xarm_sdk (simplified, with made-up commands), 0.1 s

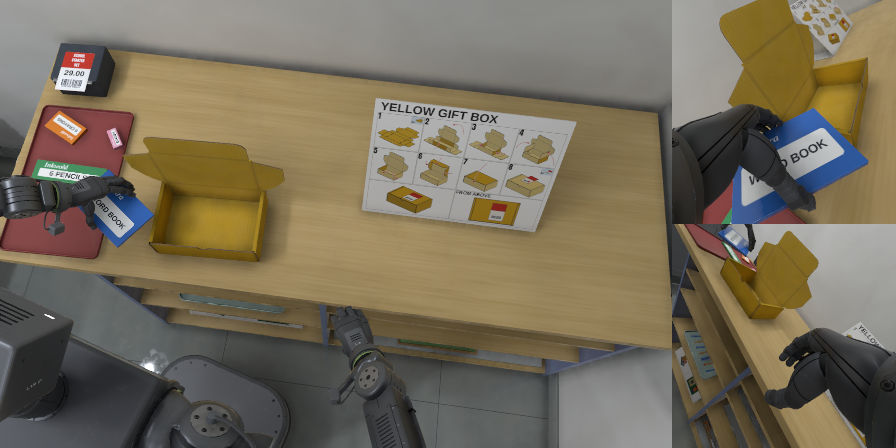R 343 -309 138, 14 15 -98, 69 69 21, 44, tips 12 11 104, 17 67 106, 3 68 106, -11 68 102, -24 69 91. L 397 263 129, 1 -25 -97, -92 37 -11, 81, tips 13 17 99, 17 -89 103, 3 -95 103, -11 -95 99, -24 -87 86. Base. Camera 147 -372 1303, 33 14 -93, 40 -92 0
right.set_servo_cartesian([342.9, -308.6, 137.7, 168.0, -0.1, 135.3])
right.set_gripper_position(461)
right.move_thumb(12.1, 11.1, 104.3)
right.move_index(17.3, 67.3, 105.7)
right.move_middle(3.4, 67.6, 105.6)
right.move_ring(-10.6, 67.8, 101.8)
right.move_little(-23.5, 69.5, 91.4)
left.set_servo_cartesian([397.4, 263.5, 129.2, -173.8, -13.4, -113.3])
left.set_gripper_position(850)
left.move_thumb(13.0, 17.4, 99.4)
left.move_index(17.3, -89.4, 103.0)
left.move_middle(3.1, -95.5, 102.8)
left.move_ring(-10.6, -95.1, 99.0)
left.move_little(-23.8, -87.4, 86.0)
base.move(0.0, 0.0, 0.0)

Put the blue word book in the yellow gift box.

right.set_servo_cartesian([342.9, -308.5, 137.7, 168.0, -0.1, 135.3])
right.set_gripper_position(463)
right.move_thumb(12.2, 10.9, 104.3)
right.move_index(17.4, 67.8, 105.7)
right.move_ring(-10.6, 67.9, 101.9)
left.set_servo_cartesian([419.9, 210.2, 128.7, -172.0, -15.4, -101.9])
left.move_thumb(10.4, 12.6, 100.6)
left.move_index(17.1, -89.8, 102.5)
left.move_middle(3.9, -89.0, 103.8)
left.move_ring(-10.4, -90.0, 100.8)
left.move_little(-23.8, -87.5, 86.1)
